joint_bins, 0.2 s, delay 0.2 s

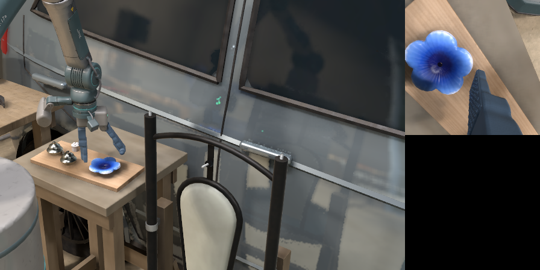R joints 9 54 104 2 22 -30, 550 -78 808, -2 1 -100, -33 94 2, 90. Torso joints 261. Base. Camera -802 -616 1623, 88 14 -46, 17 -99 3

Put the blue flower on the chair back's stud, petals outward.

128 132 126 128 125 128 255 128 128 128 128
